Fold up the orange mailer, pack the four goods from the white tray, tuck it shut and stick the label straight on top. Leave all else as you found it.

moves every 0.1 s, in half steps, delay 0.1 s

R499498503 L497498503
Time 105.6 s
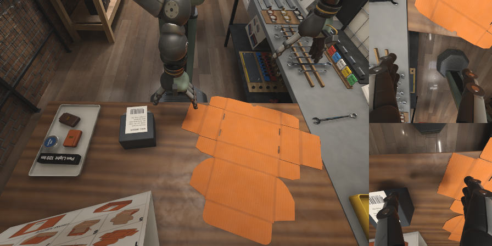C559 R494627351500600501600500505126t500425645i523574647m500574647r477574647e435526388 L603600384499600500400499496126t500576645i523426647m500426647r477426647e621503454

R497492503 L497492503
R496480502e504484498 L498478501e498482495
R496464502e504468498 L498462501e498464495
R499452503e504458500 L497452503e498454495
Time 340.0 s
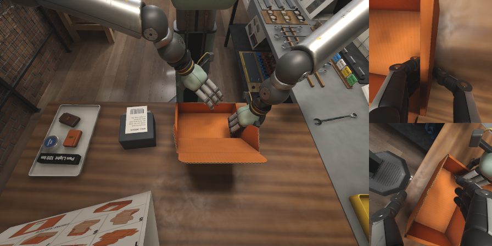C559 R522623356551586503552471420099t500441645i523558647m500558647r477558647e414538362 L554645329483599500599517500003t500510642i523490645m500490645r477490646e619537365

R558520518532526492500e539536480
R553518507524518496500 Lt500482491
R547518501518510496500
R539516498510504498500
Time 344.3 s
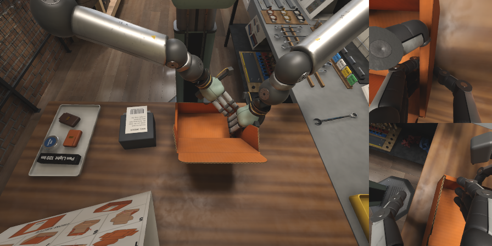C559 R542635359562578510533486407100t500440645i523559646m500558647r477558647e427553357 L554646329483598500598517500006t500513644i523489645m500489645r477489645e618537365

R483536501i500485502
R481538502 L501500502t500501500
R480540500 L500498500t500501500i500499500m500499500r500499500
R480540500 L500496500t500502500i500499500
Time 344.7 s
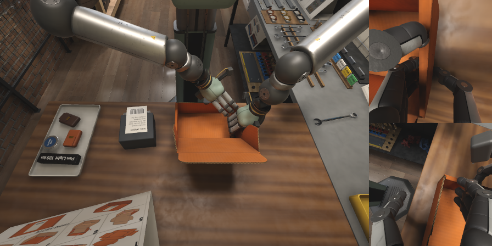C559 R542636359562578510533486407100t500440645i523560646m500558647r477558647e426553357 L554646329483599500599517501009t500514644i523487645m500487645r477488646e618537365

R480540500i500484503 Lm500499500
Ri500483503
hold
Ri500482504
Ri500481504
hold
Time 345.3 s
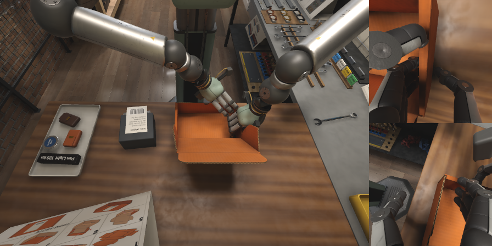C559 R542636359563577509533485407100t500440645i523561646m500558647r477558647e426554357 L554646329483599500599517501012t500516644i523486645m500486645r477487646e618537365

Ri500480503 Lm500501500
R484534498
R487526499i500479503
R491516500
R495508502
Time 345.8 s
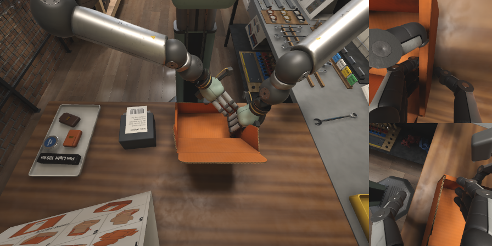C559 R542635359562578509533485407100t500440645i523559647m500558647r477558647e426553357 L554646329483599500599517501012t500516644i523486645m500487645r477487646e618537365

R497502503
R499496507i500483501 Li500501500
R499488507i500485501
R497484508i500489500 Lt500501500i500499500m500499500r500498500
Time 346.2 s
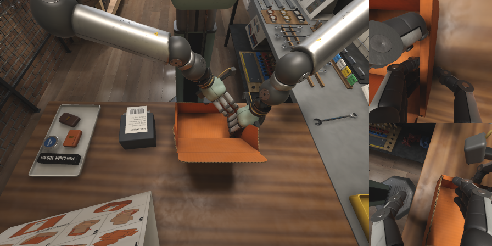C559 R542634358559580511531490405100t500440645i523552648m500558647r477558647e428552356 L554646328483599500599517501011t500516644i523486645m500487645r477487646e618537365

R495478504i500508499 Li500499500
R488480503i500515498 Lr500499500
R489486500i500515498 Lt500501501i500498501m500498501r500499501
R494494501 Lt500502501m500498501r500498501
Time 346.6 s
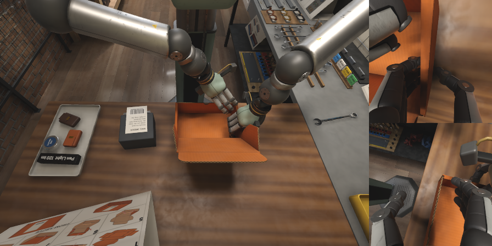C559 R540630359557581513531493405100t500440645i523552648m500558647r477558647e428549356 L554646329483599500599517501013t500517644i523486645m500486645r477485646e619536365

Li500498501m500498501
Lr500499500
Lm500499500
Li500499500m500499500
R495496502t500498500i500502500m500502500r500502500 Lt500502500i500498500m500498500r500498500
R476486504496498502500t500494500i500506500m500506500r500506500e485480505 Lt500506500i500494500m500494500r500495500
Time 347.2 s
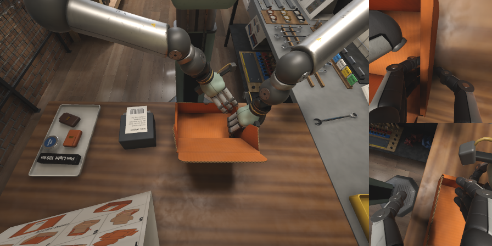C559 R540629359557581513531493405100t500440645i523558647m500558647r477558647e427549356 L554646329483599500599517501016t500518645i523484646m500484646r477483647e619536365

R456474505494494505500t500491500i500509500m500509500r500509500 Lt500506500i500494500m500494500r500494500
R441468500484486509500t500492500i500508500m500508500r500508500 L496496502
R436466494476478511500 L495492502
R436464489471472513500 L496480502499500498500
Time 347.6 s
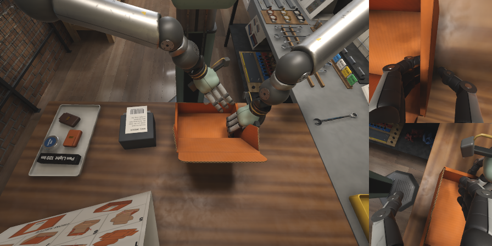C559 R531625359554584511536489408116t500433645i523566647m500566647r477566647e421542358 L554646329483599500599517501027t500523645i523478646m500478646r477478647e618536365

R441466487471466518500 L499466503500500496500
R451470483473460519500e502440504 L499450503499500494500
R460474481476458520500 L499442503499500494500
R470476478479454521500 L500434500
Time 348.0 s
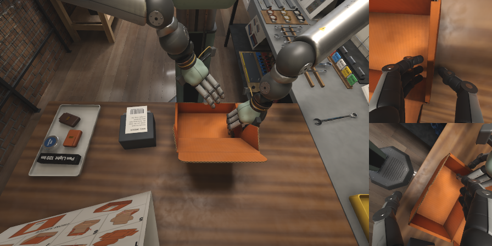C559 R518618355542591504560475424120t500431645i523568647m500568647r477568647e417530360 L553639329486599500599514501029t500524645i523477646m500477646r477477647e618532365

R475478478483454521500 L503430501501500502500e511460510
R475482478486454522500 L523428503501500508500e534458526
R474484481486454522500 L546428510499500512500e559468544
R472484486488456521500 L568434524492500512500e588478568
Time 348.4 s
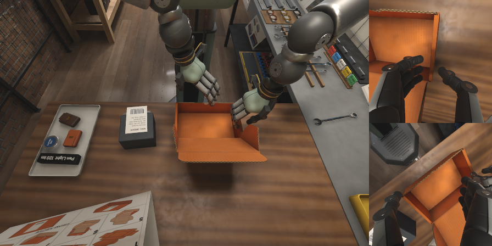C559 R512614351529596503583476449120t500430645i523568647m500568647r477568647e423520359 L554626329485599500599515500029t500524645i523477646m500477646r477477647e622523369

R466484489488458523500 L581440538490500511500
R460488494491462524500 L577456544488500508500
R459490497494466520500 L562470540487500506500
R460494498497472517500 L545482532489500505500
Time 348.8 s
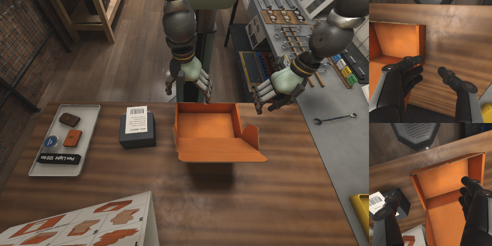C559 R505611347513599501597488481120t500430645i523568647m500568647r477568647e428513359 L569612334477597494597523499029t500524645i523477646m500477646r477477647e642520386

R465496500498478514500 L532486523492502501500
R478498501 L517492512
R492498501500498504500 L504498505500500500500
hold
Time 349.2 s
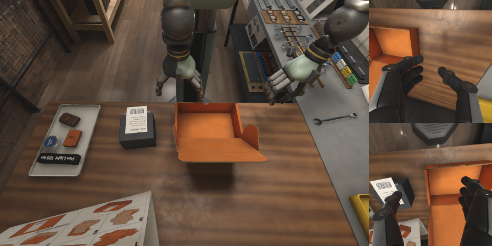C559 R497609347501600500600499501120t500430645i523568647m500568647r477568647e429509360 L578608340474596486597526497029t500524645i523477646m500477646r477477647e651522398

R498500501500500500500
R499500503
L497498503
hold
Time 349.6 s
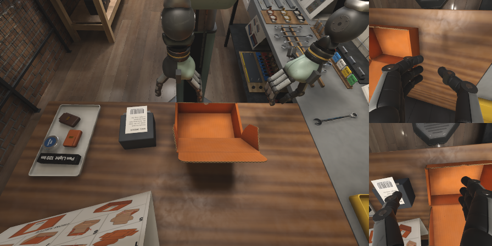C559 R497610347500600500600500501120t500430645i523568647m500568647r477568647e430509359 L579608340474596487597526497029t500524645i523477646m500477646r477477647e651522398

L497496503
R499500503 L498496505
hold
hold
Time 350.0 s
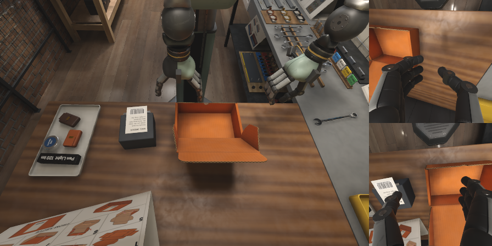C559 R497610347500600500600500501120t500430645i523568647m500568647r477568647e430509359 L578608341474596487597526497029t500524645i523477646m500477646r477477647e651522398

hold
Ri500501500
Rt500498500i500502500m500502500r500502500
Rt500496500i500504500m500504500r500504500
Rt500495500i500505500m500505500r500505500
Rt500496500
Rr500502500
hold
